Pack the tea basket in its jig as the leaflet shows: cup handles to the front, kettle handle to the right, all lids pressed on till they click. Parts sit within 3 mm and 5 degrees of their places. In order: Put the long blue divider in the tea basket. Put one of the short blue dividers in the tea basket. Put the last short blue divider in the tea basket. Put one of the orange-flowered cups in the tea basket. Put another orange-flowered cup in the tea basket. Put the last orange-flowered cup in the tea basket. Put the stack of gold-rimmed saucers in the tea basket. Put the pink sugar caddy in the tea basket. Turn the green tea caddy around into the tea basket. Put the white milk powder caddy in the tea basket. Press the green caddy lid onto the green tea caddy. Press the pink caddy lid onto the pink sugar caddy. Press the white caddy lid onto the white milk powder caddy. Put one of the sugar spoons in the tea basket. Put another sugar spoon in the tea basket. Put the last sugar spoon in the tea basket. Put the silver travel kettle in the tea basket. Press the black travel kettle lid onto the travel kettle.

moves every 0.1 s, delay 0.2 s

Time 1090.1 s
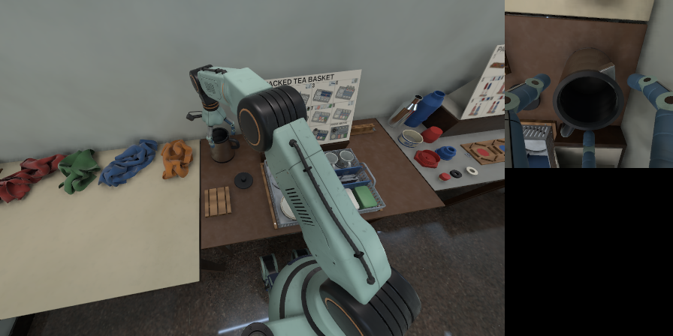C558 R463641382500600500530500595111t500436647i555532647m445532647e508555311 E491558

hold
Rt500506500i496498500m504498500
hold
Ri496498500m504497500
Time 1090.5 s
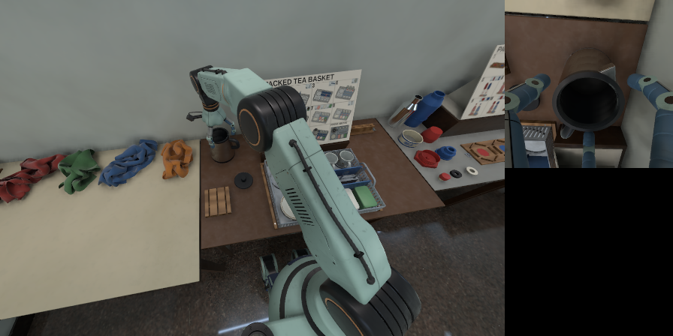C558 R463641382500600500530500595110t500438647i554531647m445532647e508555311 E491558

Ri496498500m504497500
Ri496498500m504497500
Rt500496500i496498500m504498500
Ri496497500m504498500
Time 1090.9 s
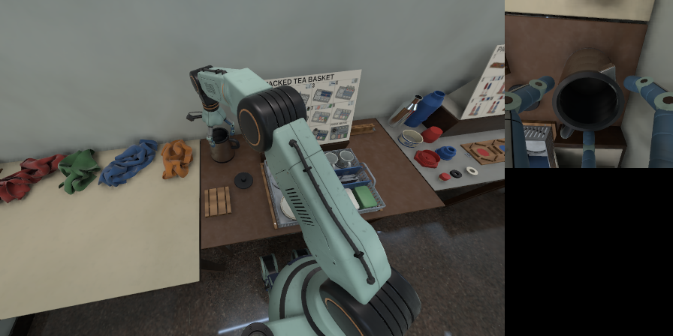C558 R463641382500600500530500595099t500442647i549529647m450528647e508555311 E491558

Ri496497500m504498500
Ri496497500m504498500
Ri496498500m504498500
Rt500503500i499500500m501500500
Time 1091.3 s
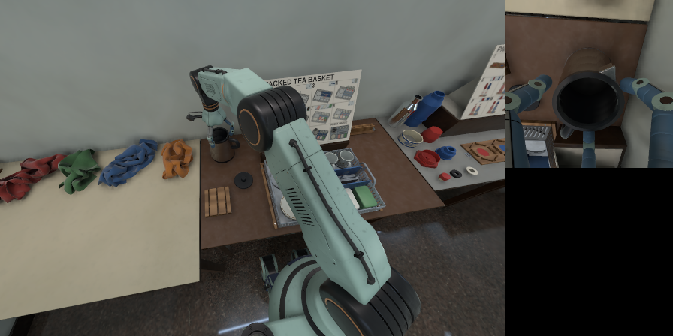C558 R463641382500600500530500595095t500438647i545526647m454527647e508555311 E491558

Rt500513500i489494499m511494499
Rt500525498i473485494m527485494
Rt500535493i459477485m541476485
Rt500534492i457476482m544475482
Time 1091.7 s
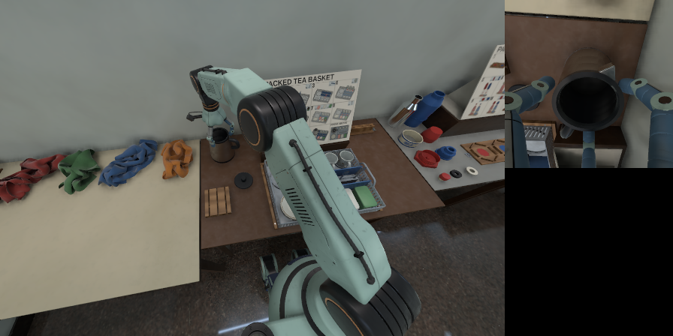C558 R463641382500600500530500595087t500446647i543524647m456525646e508555311 E491558

hold
R501494500
R501484500
R502469498
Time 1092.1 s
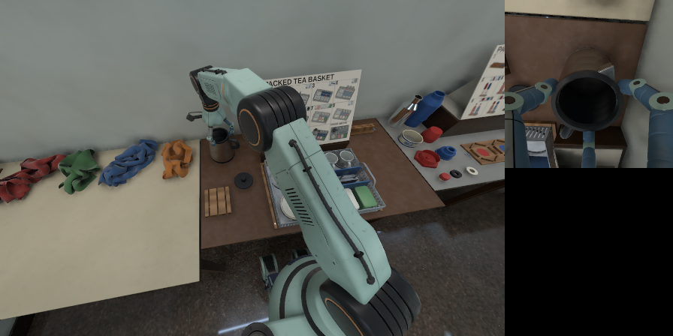C558 R463640382500600500530500595085t500448647i542524646m457525646e508555311 E491558

R504455496
R509449492500499500500
R516451488500497500500
R524457482500496500500
